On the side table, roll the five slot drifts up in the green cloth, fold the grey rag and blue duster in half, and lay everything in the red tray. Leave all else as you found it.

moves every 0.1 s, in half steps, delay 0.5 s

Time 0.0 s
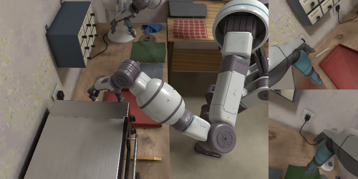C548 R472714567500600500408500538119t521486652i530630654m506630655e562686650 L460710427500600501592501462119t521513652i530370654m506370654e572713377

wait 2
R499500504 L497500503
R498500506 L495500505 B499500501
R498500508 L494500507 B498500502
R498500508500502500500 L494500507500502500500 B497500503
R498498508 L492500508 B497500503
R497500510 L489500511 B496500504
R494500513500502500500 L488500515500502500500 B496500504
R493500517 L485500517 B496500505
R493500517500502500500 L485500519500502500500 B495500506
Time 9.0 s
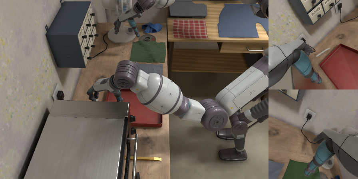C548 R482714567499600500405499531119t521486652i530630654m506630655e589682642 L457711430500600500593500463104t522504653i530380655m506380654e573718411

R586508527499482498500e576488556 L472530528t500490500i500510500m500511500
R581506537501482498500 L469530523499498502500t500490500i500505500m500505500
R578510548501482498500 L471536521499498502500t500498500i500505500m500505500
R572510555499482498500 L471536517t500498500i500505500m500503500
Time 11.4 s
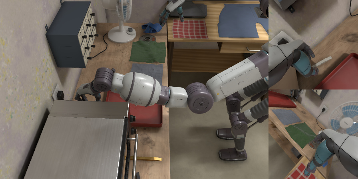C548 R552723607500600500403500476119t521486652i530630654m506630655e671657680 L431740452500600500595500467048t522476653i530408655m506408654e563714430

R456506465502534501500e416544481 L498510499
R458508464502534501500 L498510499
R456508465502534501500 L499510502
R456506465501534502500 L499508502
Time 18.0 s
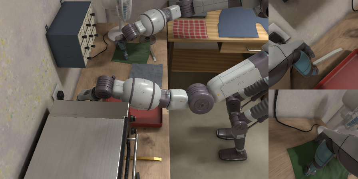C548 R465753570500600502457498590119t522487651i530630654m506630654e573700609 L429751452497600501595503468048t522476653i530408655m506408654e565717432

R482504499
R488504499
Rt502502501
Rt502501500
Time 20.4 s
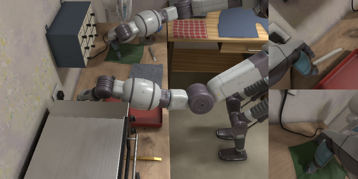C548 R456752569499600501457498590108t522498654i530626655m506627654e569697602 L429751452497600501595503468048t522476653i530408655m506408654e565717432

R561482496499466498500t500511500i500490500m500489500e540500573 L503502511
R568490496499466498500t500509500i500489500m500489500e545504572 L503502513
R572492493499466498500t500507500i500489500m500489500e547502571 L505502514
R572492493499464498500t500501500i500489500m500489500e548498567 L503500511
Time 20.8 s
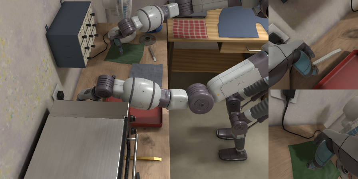C548 R461743568499600501449499586085t521509653i530614654m506615654e571696608 L429751454497600501595503468048t522476653i530408655m506408654e565718432

R572490495499464498500t500501500i500495500m500495500e549496565 L503502511
R572494495499466498500t500502500i500496500m500496500e550496561 L503502513
R569500496499466498500t501509498i500494499m500497499e550496559 L505502514
R565502499499464498500t500499500i500499500m500499500 L503498511
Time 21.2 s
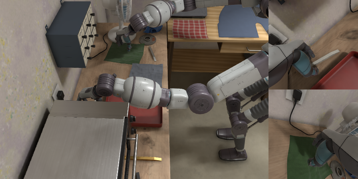C548 R476740567499600501427499569057t521522653i530599655m506600654e581696626 L430752457497600501595503468048t522476653i530408655m506408654e566719433

R556506501498464499500t500501500i500498500m500499500 L503502511
R548506500498466499500t499497501i500502501 L501500511
R545510502500466500500i500501500 L503502511
R545512504500466500500 L503502511
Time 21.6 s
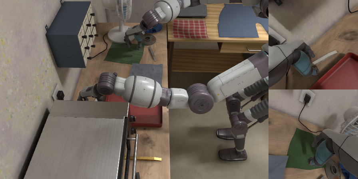C548 R491738566499600501412499548046t522525653i530591654m506592654e592695639 L431752459497600501595503468048t522476653i530408655m506408654e566720434

R545516504498466499500 L503502511
R545514504498464499500e547484540 L503500511498498499500
R543514503498464499500e547480540 L503502511
R540512505498468499500 L503500511
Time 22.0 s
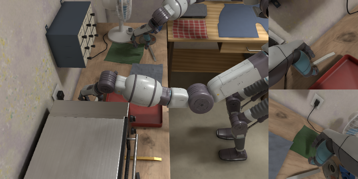C548 R501739566498600501403498524046t521524653i530591655m506591654e602694649 L431752461497600501595503468048t522476653i530408655m506408654e567721435

R536512504498472499500 L502500509
R528510503500478500500 L502502509
R520508501500484500500
R512506501498490499500 L501502504
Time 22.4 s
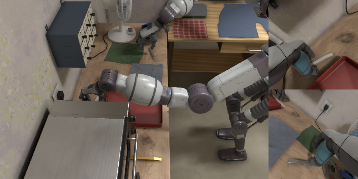C548 R511742566498600501400498499047t521524653i530591654m506591654e612691657 L432752464497600501595503469048t522476653i530408655m506408654e567722436

hold
hold
R500500500500500500500
hold
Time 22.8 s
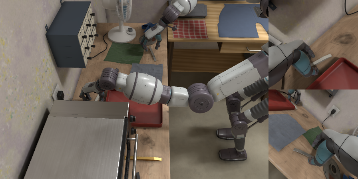C548 R517744567497600501402497482047t521524653i530591654m506591654e618689661 L433752466497600500595503469048t522476653i530408655m506408654e567722437

hold
L500502500
L500504500
L500506500
L500506500
L500506500
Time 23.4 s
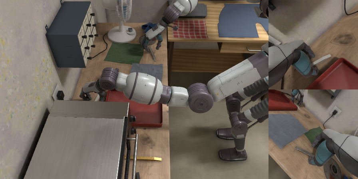C548 R518745567497600500402497480047t521524653i530591654m506591654e619689662 L433752466497600501595503469048t522476653i530408655m506408654e567722437

L500504500
L500500500
hold
hold
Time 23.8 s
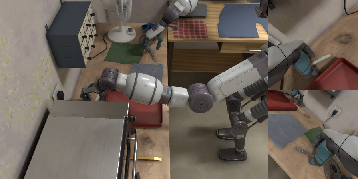C548 R518745567497600500402497480047t521524653i530591654m506591654e619689662 L433753466497600500595503469048t522476653i530408655m506408654e567722437

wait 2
Lt499500501
hold
R500504500
R500508500
R500512500 Lt500500499
R499512502
R499512502
R499512502
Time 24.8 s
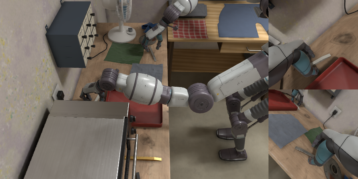C548 R518745567497600500402497480047t521524653i530591654m506591654e619689662 L433753466497600501595503469048t521476654i530408655m506408654e567722437

R500512500
R500512500
R499512502
R499512502
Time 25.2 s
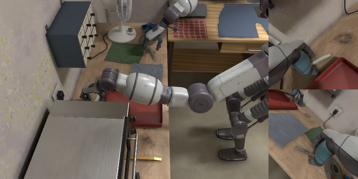C548 R518747567497600500402497480047t521524653i530591654m506591654e620690662 L433754466497600500595503469048t522476653i530408655m506408654e567722437

R499512502
R500512500
R500508500
R500506500
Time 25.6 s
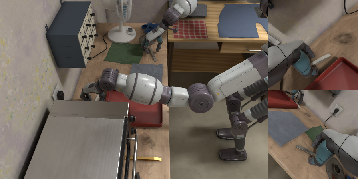C548 R518750567497600500402497480047t521524653i530591654m506591654e620691661 L433754466497600500595503469048t521476653i530408655m506408654e567722437

R500500500
hold
hold
hold
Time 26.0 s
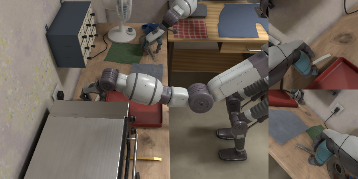C548 R518752567497600500402497480047t521524653i530591654m506591654e620692661 L433754466497600500595503469048t521476653i530408655m506408654e568722437

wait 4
R500502500 L500502500
R500504500 L500504500
hold
Lt500500501
hold
Rt501500500
L500506500
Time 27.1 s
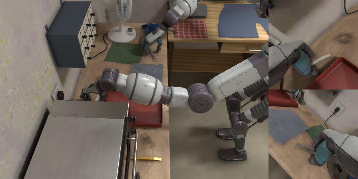C548 R518752567497600500402497480047t521524653i530591654m506591654e620692661 L433754466497600501595503469047t522476653i530408655m506408654e567722437

Lt500501500
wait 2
R498504499499500496500t500503500i500498500m500498500 L498506499499500498500t500497500i500503500m500502500
R498504499500500494500t500505500i500495500m500496500 L498504499500500494500t500495500i500505500m500505500
Rt500505500m500496500 Li500505500
Rt500505500i500496500m500496500 Lt500495500i500506500m500505500
Rt500504500i500495500m500496500 L500504500t500495500i500506500m500505500
R500502500t500505500i500495500m500496500 Li500506500m500505500
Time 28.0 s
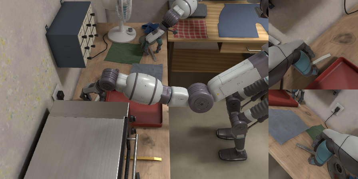C548 R518752567498600500402498480046t521524653i530591654m506591654e620692661 L433754466498600500595502469047t521475653i530408655m506408654e567722437

Rt500505500i500495500m500496500 Lt500495500i500506500m500505500
Rt500505500i500495500m500496500 Lt500495500i500506500m500505500
Rt500505500i500495500m500496500 Lt500495500i500507500m500505500
Rt500506499i500495500m500496500 Lt500495500i500507499m500505500
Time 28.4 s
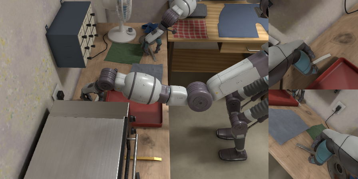C548 R518752567500600500402500480037t521529653i530587655m506586654e619692661 L432754466500600500595500469036t522470653i530414655m506414654e566721438

Rt500506499i500495500m500496500 Lt500495500i500508499m500505500
Rt500506500i500495500m500496500 Lt500495500i500507500m500505500
Ri500494500m500496500 Lt499494500i500505500m500505500
Rt500504500i500494500m500496500 Lt499493499m500505500
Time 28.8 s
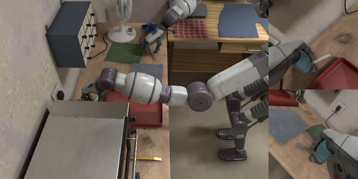C548 R518752567500600500402500480027t521533654i530580655m506581654e619692661 L432754466500600500595500469024t522464654i530420655m506421654e566721438

Rt500505500i500494500m500496501 Lt500496499i500503499m500501500
Rt500501499i500499499m500496500 Lt500490497i500507498m500502499
Rt500502499i500496499m500500499 Lt501484494i500511496m500504497
Rt501509497i500493497m500498498 Lt502480493i500513495m500506497
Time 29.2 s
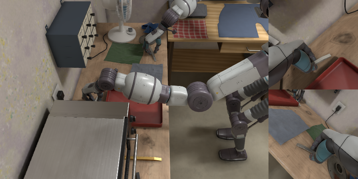C548 R518752567500600500402500480016t521539653i530576655m506577654e619692661 L433754466500600500595500469014t522461654i530427655m506426655e566721438

Rt501516495i500489496m500497498
Rt502520494i500487495m500495498
hold
hold
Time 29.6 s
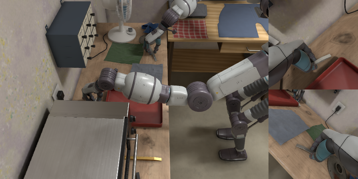C548 R518752567500600500402500480011t521541654i530572655m506573655e619692661 L433754466500600500595500469010t522459654i530429655m506428655e566720438

Rm500494498
hold
hold
R498496499 L501498502
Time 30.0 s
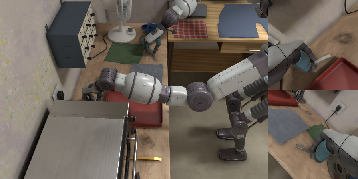C548 R518752567500600500402500480009t521542653i530571655m506573654e619692661 L433754466500600500595500469009t522458653i530430655m506428654e566721438

R496488499 L501492502
R492478500 L501482502
R487474501500502500500 L504472501
R477476500500510500500 L507466504
R465480501500518500500 L507462504
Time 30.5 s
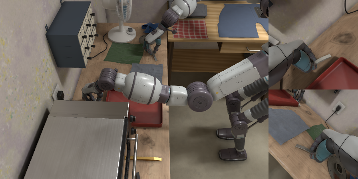C548 R518752567500600500402500480009t521542653i530571655m506573654e619692661 L433754466500600500595500469009t522458653i530430655m506428654e566721438

R456484501500520500500 L505460504498500499500
R454486500500518500500 L505460504
R460490502502516501500e468500479 L507466504
R468492502502514501500 L507472504
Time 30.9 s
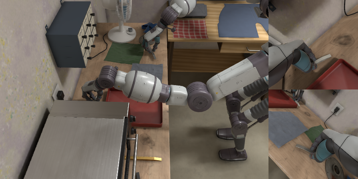C548 R515747567500600500402500483009t521542653i530571655m506573654e617691660 L434749466500600500595500469009t522458653i530430655m506428654e566720437

R477494502500510500500 L504478501
R484494500500508500500 L502484501
R490496499
hold
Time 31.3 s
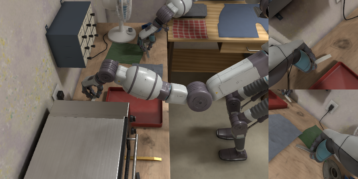C548 R506745568501600500400501496009t521542653i530571655m506573654e610692655 L435740467500600499595500469009t522458653i530430655m506428654e565719437

hold
R502500501
hold
hold
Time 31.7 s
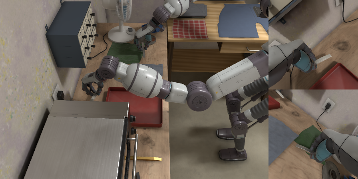C548 R502743568501600499400501502009t521542653i530571655m506573654e608692653 L435737467500600499595500469009t522458653i530430655m506428654e565718437

R494500500500502500500 L503498503
R485500502500504500500 L508498508
R475500501500506500500 L513498512
R466500503502508501500 L516498517
R458498503501510502500 L521498520500498500500
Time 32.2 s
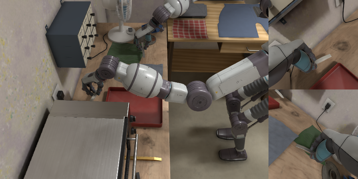C548 R502743568501600500400501502009t521542653i530571655m506573654e607693653 L435737467500600499595500469009t522458653i530430655m506428654e565718437

R451498503499510502500e471500478 L525496523
R449500503500512500500e468498475 L524494525502498501500
R449502505502512501500 L524494525
R449506505501512502500 L526496526500498500500
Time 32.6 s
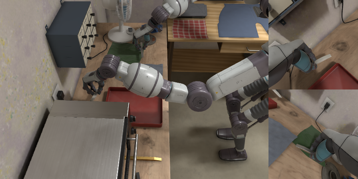C548 R498744568501600500400501505009t521542653i530571655m506573654e604693650 L437736469500600499595500469009t522458653i530430655m506428654e566720437

R453512506501510502500t503518494m501494497 L525496523
R464520505499508502500 L523496523
R474524503 L518496517501498498500
R485522502500502500500 L513496514t503481494i499513495m501507497
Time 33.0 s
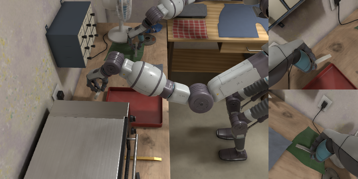C548 R488743569501600500401501514009t521542653i530571655m506573654e598694645 L442735474499600500596501471009t522458653i530430655m506428654e569724438

R489516501 L510496509
hold
R498502499
L500500500
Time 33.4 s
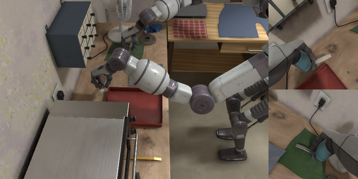C548 R479747570500600500402500520009t522542653i530571655m506572654e594696640 L448735479499600500596501472009t522458653i530430655m506428654e571728439

hold
hold
R500502500
R500504500
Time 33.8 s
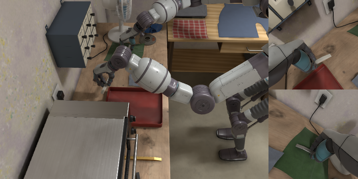C548 R477750570500600500402500521009t522542653i530570655m506572654e593697639 L449734480500600500596500472009t522458653i530430655m507429654e571728440

R500506500
R500504500
R500504500
R500504500
R502506501
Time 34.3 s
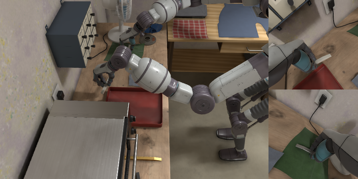C548 R477750570500600500402500521009t522542653i530570655m506572654e593697639 L449734480500600500596500472009t522458653i530430655m507429654e571728440

hold
R500504500
R500504500
R500506500
